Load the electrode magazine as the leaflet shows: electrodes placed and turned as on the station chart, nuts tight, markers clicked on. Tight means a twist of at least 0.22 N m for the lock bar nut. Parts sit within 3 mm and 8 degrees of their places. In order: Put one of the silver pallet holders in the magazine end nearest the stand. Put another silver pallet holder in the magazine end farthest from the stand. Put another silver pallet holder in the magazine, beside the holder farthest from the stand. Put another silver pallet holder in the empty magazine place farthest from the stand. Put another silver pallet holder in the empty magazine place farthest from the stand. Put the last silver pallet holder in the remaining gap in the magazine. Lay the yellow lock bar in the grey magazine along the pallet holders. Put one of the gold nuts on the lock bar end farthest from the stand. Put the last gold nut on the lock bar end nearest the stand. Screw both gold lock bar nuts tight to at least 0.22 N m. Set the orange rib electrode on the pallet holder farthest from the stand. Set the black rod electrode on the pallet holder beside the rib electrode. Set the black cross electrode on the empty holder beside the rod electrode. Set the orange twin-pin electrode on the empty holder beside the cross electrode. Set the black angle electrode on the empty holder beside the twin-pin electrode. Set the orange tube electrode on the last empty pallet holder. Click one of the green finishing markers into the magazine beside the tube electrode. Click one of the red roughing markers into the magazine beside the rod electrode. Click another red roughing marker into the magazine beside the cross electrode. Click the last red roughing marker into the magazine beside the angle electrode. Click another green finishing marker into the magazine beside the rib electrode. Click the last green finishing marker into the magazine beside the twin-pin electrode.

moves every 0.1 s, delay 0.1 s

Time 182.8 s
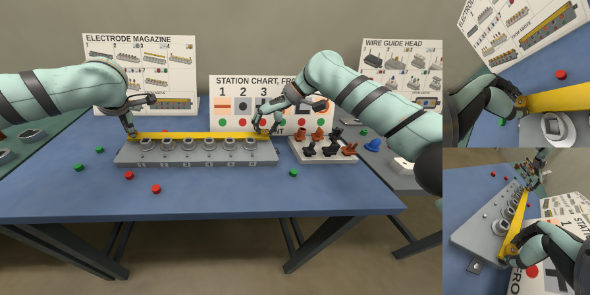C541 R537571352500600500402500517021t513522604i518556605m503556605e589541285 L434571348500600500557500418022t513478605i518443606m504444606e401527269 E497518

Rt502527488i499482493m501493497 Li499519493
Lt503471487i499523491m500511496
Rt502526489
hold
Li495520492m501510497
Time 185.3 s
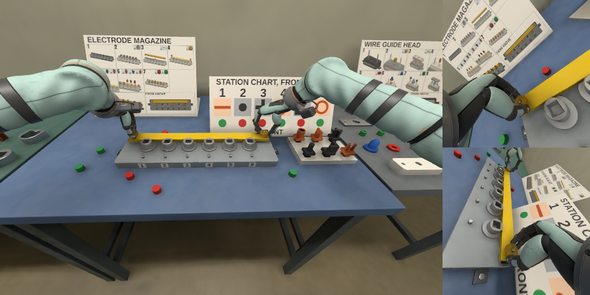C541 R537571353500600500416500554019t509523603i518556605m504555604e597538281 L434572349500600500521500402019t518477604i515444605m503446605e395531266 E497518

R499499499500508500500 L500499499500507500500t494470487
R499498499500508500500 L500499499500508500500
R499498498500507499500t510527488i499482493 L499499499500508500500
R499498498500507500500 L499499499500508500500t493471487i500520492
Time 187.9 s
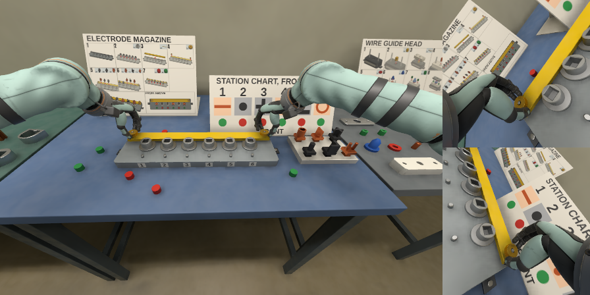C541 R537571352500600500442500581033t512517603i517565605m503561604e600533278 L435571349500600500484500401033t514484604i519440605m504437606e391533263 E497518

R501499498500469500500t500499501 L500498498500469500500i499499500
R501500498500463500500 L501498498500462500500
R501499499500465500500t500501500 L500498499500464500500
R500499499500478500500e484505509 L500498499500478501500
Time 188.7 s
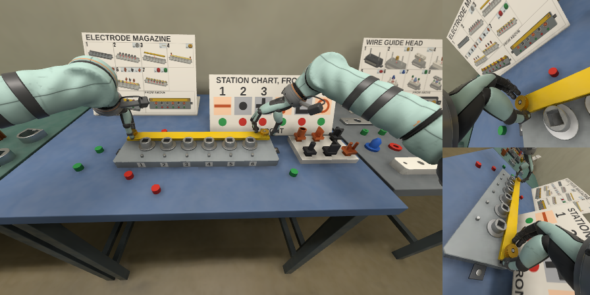C541 R537571352500600500407500536036t513515604i518563605m503563605e594539282 L434571348500600500541500409036t513485604i518437605m504436605e397528267 E497518

hold
Rt500501500 Lt500499500
R500498499t501507499i500495499m501498500 Lt500493500i500504500m500502500
Rt500502500i500498500 L500498498t500498500i500502500
Rt500506500i500494500m500493500 Lt500494500i500506500m500507500
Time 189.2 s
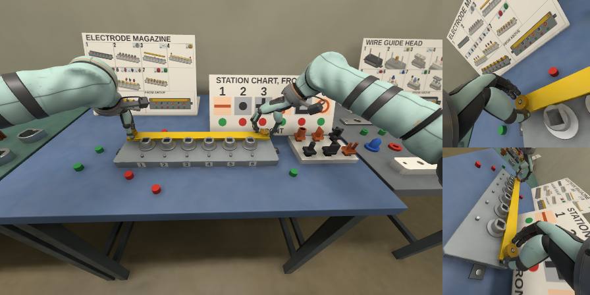C541 R537571352500600500407500536031t513518604i518561605m503562605e594538282 L434571348500600500541500409032t513482604i518439605m504437605e397528267 E497518

Rt500509501i500490501m500489501 Lt500490500i500510500m500511500
Rt500506499i500497500m500499500 Lt500495500i500505500m500504500
Rt501516495i500492497m500499498 Lt501488497i500507498m500501499
Rt503527488i499484493m500495496 Lt502477491i499514494m500502497
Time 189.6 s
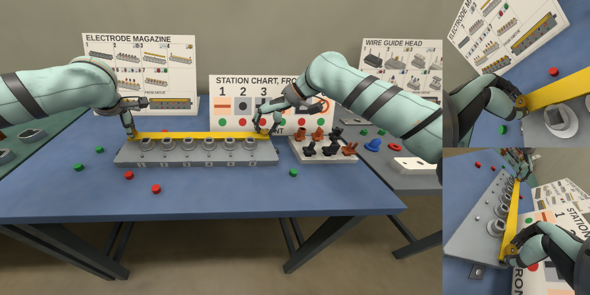C541 R537570352500600500407500536023t513521605i518557606m504557605e594538282 L434571348500600500541500409023t513478605i518442606m504444605e397528267 E497518

Rt503528488i499483493m500493497 Lt502484494i499511496m500501498
Rt503529488i499480493m500491498 Lt503484494i499512496m500502499
Lt504481494i499514496m500503500
Lt504483494i500513496
Rt504530487m501492497 Lt504479492i500515495m500503499
Lt504476490i499517494m500504498
Lt505474489i499519493m500505498
hold
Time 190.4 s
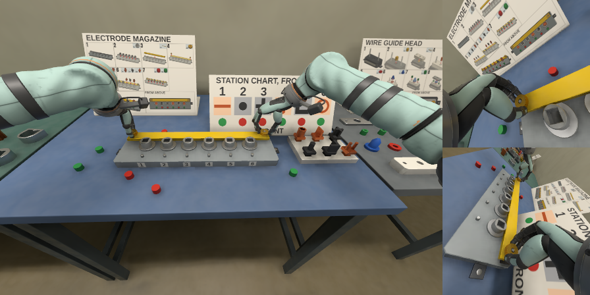C541 R537571352500600500407500536019t513523604i518555605m503555605e594539283 L434571348500600500541500409019t512476603i519443605m503446603e397528267 E497518

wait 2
R500498499500503500500 L500498500500503500500
R499498499500506500500 L500498500500506500500
R499498499501507500500 L500498500500507500500
R500498500501507500500 L500498500500508500500
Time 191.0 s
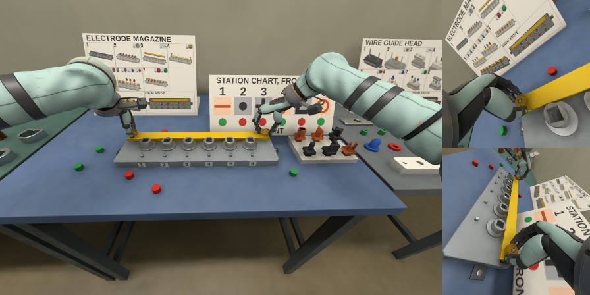C541 R537571352500600500409500541019t512523604i518555605m503555605e595538282 L434571348500600500535500407019t513476604i519443605m503446603e396529266 E497518

R500498500500508500500 L500498500501508500500t504474489m501502499
R500498500500508500500 L500498500501507500500
R500498500500508500500 L501499500500507500500
R500498500500508500500 L501499500500508499500
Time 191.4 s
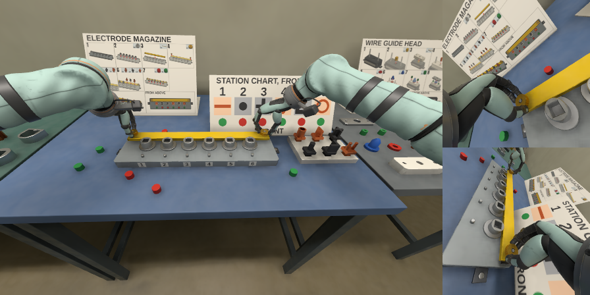C541 R537571352500600500414500551019t510523604i519555605m504556605e597537281 L434571349499600500525500403019t515476604i519443605m504446603e394530265 E497518

R500499501500508500500t508530487 L501498500500508499500
R501499501500507500500 L501498500500508500500
R501498501500507500500t510531487 L502499500500508500500
R501499501500508500500 L502499500500508500500t499474489
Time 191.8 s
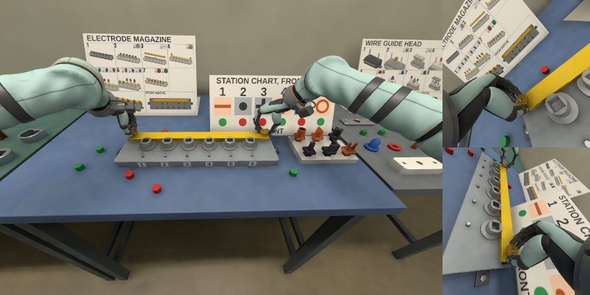C541 R537571352500600500420500560019t509523604i519555605m504556605e598536280 L434571349500600500514500401019t517476604i518443605m504447603e393531264 E497518

R501499500501508500500 L502499500500508500500
R500498500501508501500t511531487 L502499500500508500500
R500499500500508501500 L502499500500508500500
R500499499500508500500 L503499500500508500500
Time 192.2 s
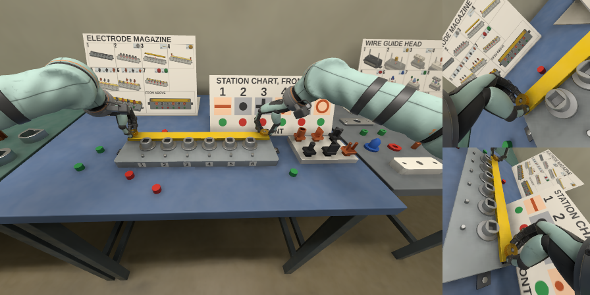C541 R537571352500600500427500569019t509523604i519555605m504555604e599535279 L434571349500600500503500400019t517476604i518443605m504447603e392532263 E497518

R500499499500508500500t512531486m500493497 L502499500500508500500e501501501
R500499499500508500500 L502499499500508499500t497474489m500502500
R500499499500508500500 L502499499500508500500
R500499499500508500500t514531486i498481492 L500499500500508500500
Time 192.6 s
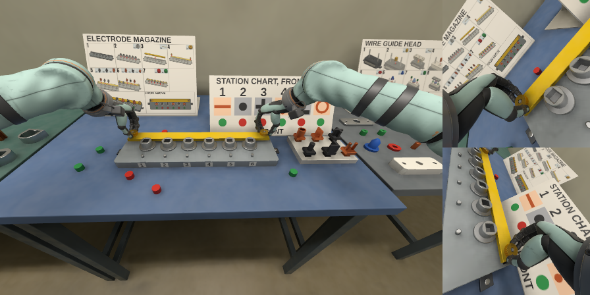C541 R537571352500600500435500576019t508524604i519555605m503555604e599534279 L434571349500600500494500400019t516476604i519443604m503445604e391532263 E497518

R500499500500508500500 L500499500500508500500
R500499500500508500500 L500499500500508500500
R500499499500508500500t516530486i497480492 L500499500500508500500t497474489m501504498
R500499499500508500500 L500499500500508500500
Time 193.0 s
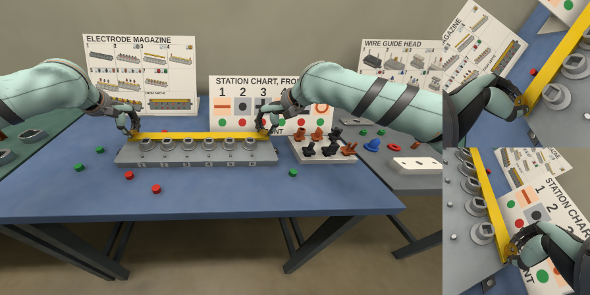C541 R537571353499600500444500583018t508524604i521555605m503554604e600532278 L434571349500600500481500402019t516476604i519444604m503445604e390534263 E497518

R500499500500508499500 L500499500500508500500
R500499500500508499500 L500499500500509500500
R500499500500508500500i495480491 L499499500500509500500
R501499501500508500500t506529487 L499500500500507500500t495474489i499517494
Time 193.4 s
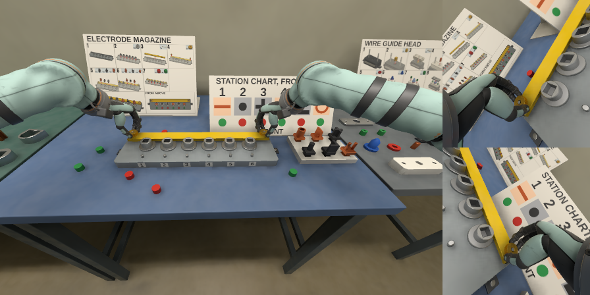C541 R536571352500600500454500589015t521526603i521553605m503556604e599531278 L434571349500600500469500405019t517476604i518444604m504444604e390535263 E497518

Rt496519492m501490496 L499499500500504500500
Rt492507498i499484494m501491497
Rt492504500i499485495 Lt492474488
Rt492502500i499486495m500493498 L499499499500501501500
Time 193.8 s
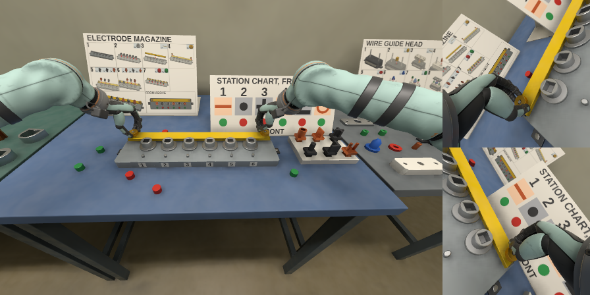C541 R536571353500600500459500591000t524548595i518550603m504552603e599530278 L435571349501600500465500406019t518476604i519444604m504445603e391535262 E497518

Rt492500501i499487495m500494498
Rt492497502i500489496m500495499 Lt491475489
R501499499500500500500t492494503i499490496 L501498499500500500500
R501499499m500495498
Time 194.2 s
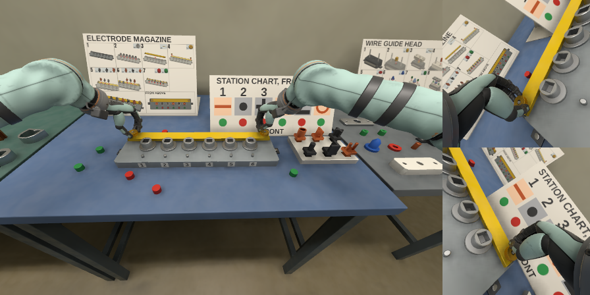C541 R536571353499600500459500591000t523547596i518551605m503553604e599530278 L435571349500600500465500406019t517475603i519444604m504444604e390535262 E497518

Rt492498502i499488496m500493498
Lt493475489i498514495m501507498
hold
Rt493497502 L501498499500500500500
Rm501494498
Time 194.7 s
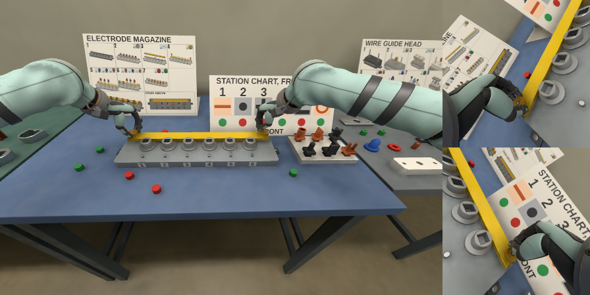C541 R536571353499600500458500591000t522546597i517551605m503552605e598530279 L436571348501600500465500406018t514475603i518446604m504443604e390535262 E497518

Rt493497502
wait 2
R502497498t494496503i500490497 L498499500t496487496i499507498m501504499
R500494499t493490505i501495498m500497498 Lt501500500i500501500m500501500
R500491499t492483507i501500500m500500499 L497498500t500501500i500499500m500499500
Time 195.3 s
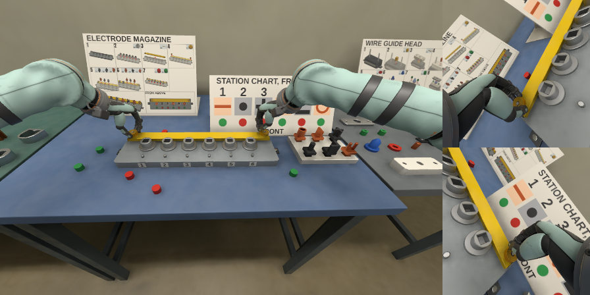C541 R535570353499600500459500591000t521545598i517550605m503551605e598530279 L435571348501600500465500406019t514476604i518446604m504443605e390535262 E497518

R501491497t492482506i501503500m500502500 L497498500t499501500i500498500m500498500
R503491497t495482503i500510501m500509501 Lt498501500i500498500m500497500
R504492497t498483501i500514501m500513501 Lt498501499i500498500m500497500
R503495497t499487500m500511500 Lt498506500i500494500m500495500
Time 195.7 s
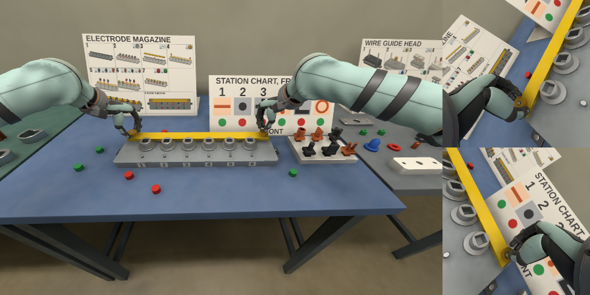C541 R536567353499600500459500591019t513524605i518556605m503556605e598529278 L435571349501600500465500406026t515479604i519442605m504440605e390535262 E497518

R501497498500497500500 L500499499500497500500t498507500i499493500m500497500
R501498499500483500500 L500499499500483500500t498505501
R501499499500468500500 L500498498500468500500t499502501i499499501
R501499499500462500500 L500498498500462501500
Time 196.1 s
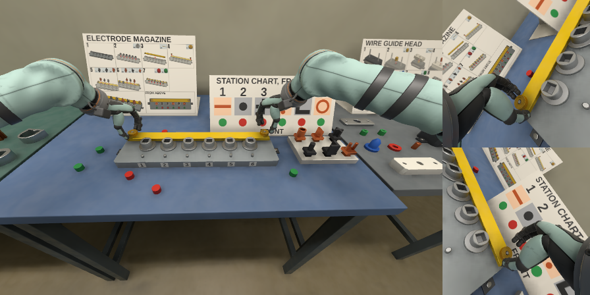C541 R537566352500600500443500582037t512514604i518564606m503564605e599532278 L434571349501600500483500402037t513486604i518436605m504437605e391533262 E497518

R501499499500460500500 L501498499500460501500t500499500
R500499499500460500500 L500499499500460501500
R499500499501463500500 L499498498500463501500
R499503499501477500500 L500497498500477501500
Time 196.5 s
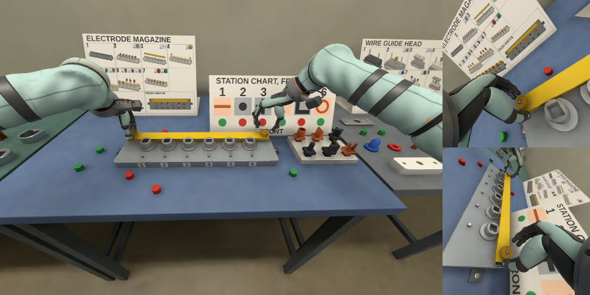C541 R537566352500600499409500542037t512514604i518564606m503565605e594537282 L434571349500600500535500406036t513485605i517437606m504437605e396529266 E497518

R500507498
R500508497500499499500 L500498498500499500500
R500507498
R500504498
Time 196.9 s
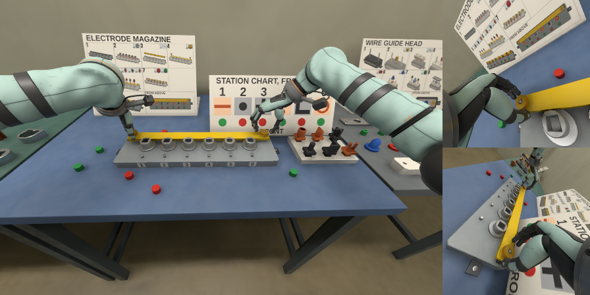C541 R537570352500600500402500522037t512514604i518564606m503565605e590540284 L434571348500600500553500415036t513485605i517437606m504437605e399527268 E497518

hold
hold
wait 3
R499498498
hold
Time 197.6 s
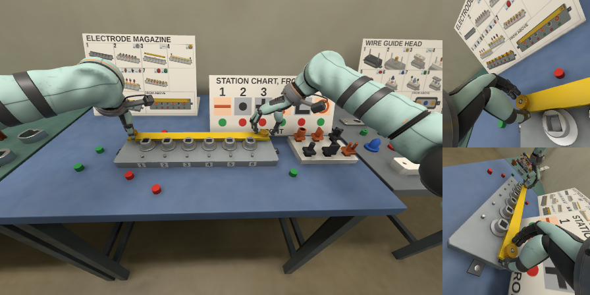C541 R537571352500600500403500522037t512514604i518564606m503565605e590541284 L434571348500600500553500415036t513485605i517437606m504437605e399527268 E497518

hold
hold
R501489498 L498486494500502500500
R500478498 L494474488500506500500
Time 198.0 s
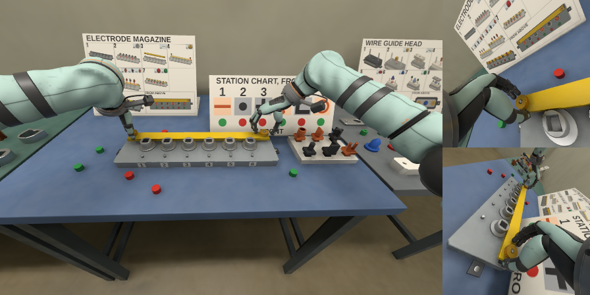C541 R537570352500600500403500522037t512514604i518564606m503565605e590540284 L434570348500600500552500415036t513485605i517437606m504437605e399527268 E497518

R499469498 L485468474500513500500
R499465498 L477469461500520500500
R499469498 L472473454499525500500
R499478498e488487503 L470478452499527500500
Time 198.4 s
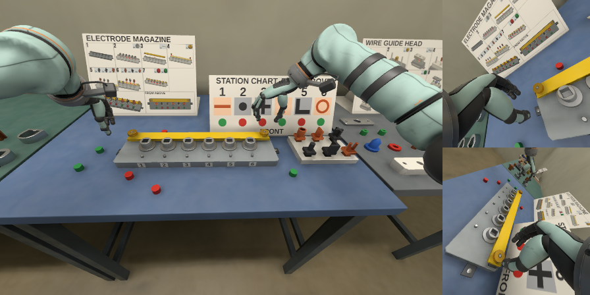C541 R537556352500600500403500522037t512514604i518564606m503565605e587533285 L425556333500600501526501403036t513485605i517437606m504437605e385524251 E497518

R500489499 L471483453499527500500
R501496499 L474487456499525500500
L480491466499520499500
L486493476499514499500
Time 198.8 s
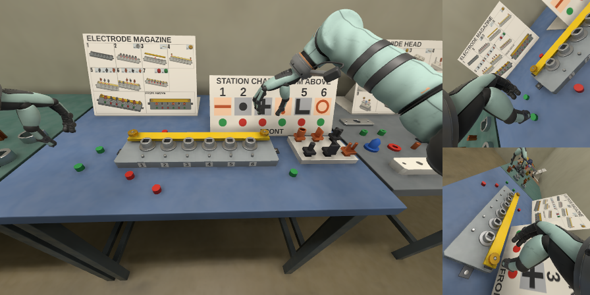C541 R536553352500600500403500522037t512514604i518564606m503565605e586531285 L414551317499600501493501400036t513485605i517437606m504437605e375524233 E497518

L493496487499507500500
hold
hold
hold
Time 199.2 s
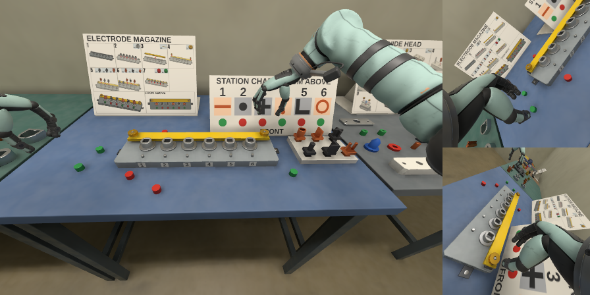C541 R536554352500600500403500522037t512514604i518564606m503565605e586531285 L412550312500600500484500401036t513485605i517437606m504437605e373524225 E497518

B500501500
B503508500
B508521500
B512535500
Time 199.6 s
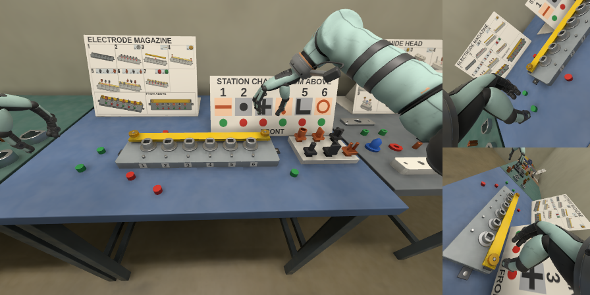C541 R536554352500600500403499522037t512514604i518564606m503565605e583531286 L411550312499600501484500401036t513485605i517437606m504437605e371524226 E497518

L493503501 B516545500
B518551500
B518551500
B516545500
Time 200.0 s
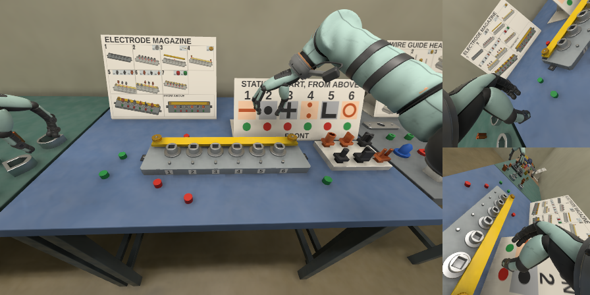C541 R537554352501600500403501522037t512514604i518564606m503565605e587531285 L412551312500600500484500401035t513485605i517437606m504437605e374524225 E497518

B513535500
B508522500
hold
hold
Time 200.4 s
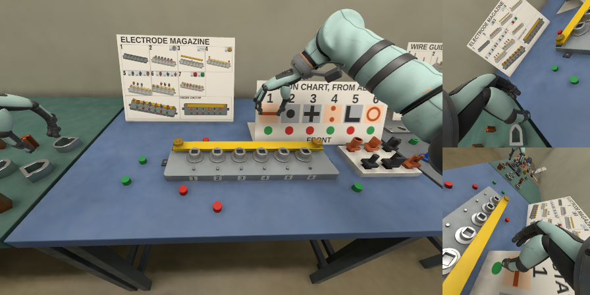C541 R537553352501600500403501522037t512514604i518564606m503565605e588531284 L412551312500600500484500401035t513485605i517437606m504437605e375524225 E497518

R518499495500507500500 B500500500
R531500495500514500500
R544501494500521500500
R557502492500527500500
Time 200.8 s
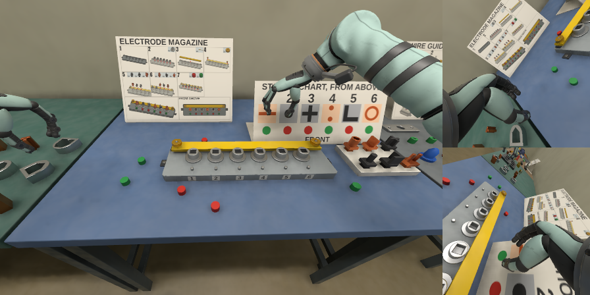C541 R549554351501600500409501541037t512514604i518564606m503565605e598532279 L412551312500600500484500401036t513485605i517437606m504437605e374524225 E497518

R564502491500529501500
R566503491500530501500
R565504491500530500500e531496468
R563504491500529500500e525494469
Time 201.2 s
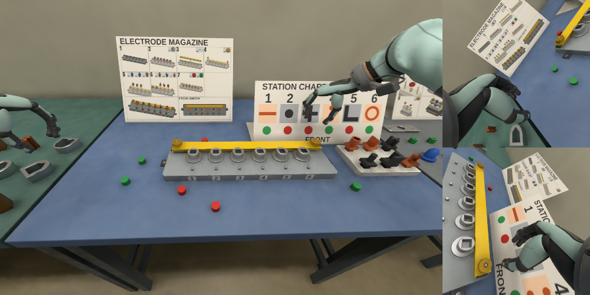C541 R577556347500600500437500577037t512514604i518564606m503565605e616531263 L411550312500600500484500401036t513485605i517437606m504437605e373524225 E497518

R563504492499529500500
R563506492499529500500
R560508492500528500500
R555509492500526499500
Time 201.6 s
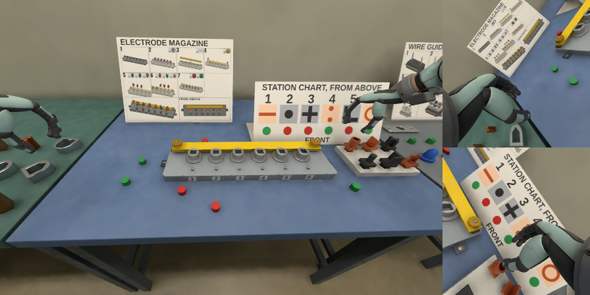C541 R605560344499600500476500597037t512514604i518564606m503565605e624530251 L411551312500600500484500401036t513485605i517437606m504437605e373524226 E497518

R541510494500519499500
R526511496500512499500
R512506497500506499500
hold
